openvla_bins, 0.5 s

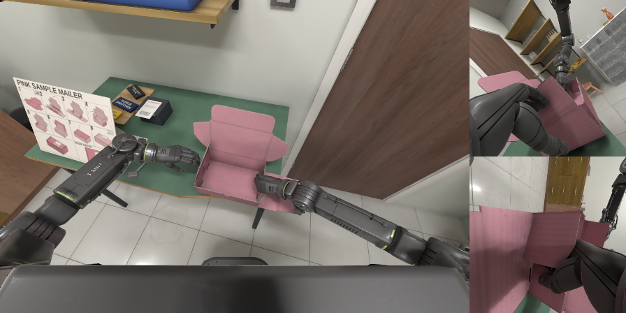R 105 88 689, -4 -28 96, -99 11 -1, 0, tips 13 34 104, 18 46 105, 3 42 105, -10 39 102, -23 40 92. L -160 39 632, 54 48 69, -84 29 45, 65, tips 12 0 104, 17 -77 105, 4 -79 105, -11 -79 102, -23 -80 90. Base. Head 0 56. Camera 1438, 0 -56 -83

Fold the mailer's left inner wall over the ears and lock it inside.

127 128 128 128 128 128 0 129 127 128 128 128 128 128 128 128 128 128 128 128 128 128 157 149 147 129 136 129 209 128 128 128 128 127 129 128 128 128 128 128 128 128 128 128 128 128 128 128 128
